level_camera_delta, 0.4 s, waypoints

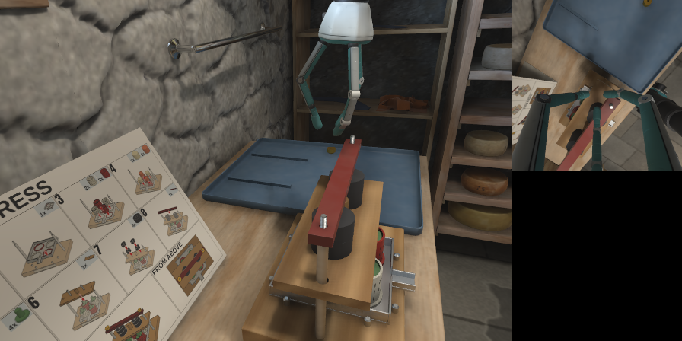R 127 204 594, -10 99 4, 94 10 -32, 32, tips 0 -24 199, 19 11 199, -18 11 199. Base. Camera 453, -3 43 90, 100 6 0

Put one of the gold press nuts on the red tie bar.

R543568653499493495506t500498501i503502501m497502501 B500500500
